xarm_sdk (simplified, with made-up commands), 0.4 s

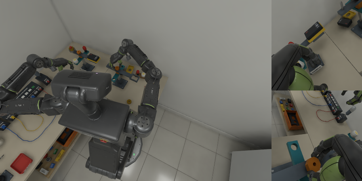R 475 100 236, -1 0 -100, -52 85 1, 26, tips 16 25 124, 24 67 126, 6 66 125, -10 43 56, -22 42 51. L 309 409 296, 1 -1 -100, -97 26 -1, 45, tips 15 -16 124, 24 -77 125, 6 -77 125, -10 -40 66, -22 -39 59. Base. Camera -96 -225 1017, 46 14 -88, 27 -96 -1
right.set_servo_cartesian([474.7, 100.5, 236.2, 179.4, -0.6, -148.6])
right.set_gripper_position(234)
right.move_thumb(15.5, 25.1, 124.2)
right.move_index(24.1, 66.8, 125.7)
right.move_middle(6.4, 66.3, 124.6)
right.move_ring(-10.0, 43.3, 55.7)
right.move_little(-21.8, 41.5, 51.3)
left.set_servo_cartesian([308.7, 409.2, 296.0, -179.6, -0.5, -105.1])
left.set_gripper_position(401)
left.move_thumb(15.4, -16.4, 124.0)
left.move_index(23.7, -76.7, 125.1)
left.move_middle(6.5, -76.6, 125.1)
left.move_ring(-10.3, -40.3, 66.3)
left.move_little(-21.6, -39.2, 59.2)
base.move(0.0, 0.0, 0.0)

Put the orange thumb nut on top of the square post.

right.set_servo_cartesian([474.6, 100.3, 235.8, 179.4, -0.6, -148.6])
right.set_gripper_position(344)
right.move_thumb(15.4, 16.9, 124.4)
right.move_index(24.0, 75.3, 126.0)
right.move_middle(6.4, 74.6, 125.0)
right.move_ring(-10.3, 42.8, 55.8)
right.move_little(-21.1, 40.7, 52.1)
left.set_servo_cartesian([308.4, 409.0, 296.3, -179.5, -0.4, -105.1])
left.set_gripper_position(403)
left.move_thumb(15.3, -16.5, 124.0)
left.move_index(23.4, -77.3, 125.3)
left.move_middle(6.4, -77.2, 125.1)
left.move_ring(-10.3, -40.3, 66.4)
left.move_little(-21.4, -39.2, 59.3)
base.move(-0.2, 0.0, 0.0)
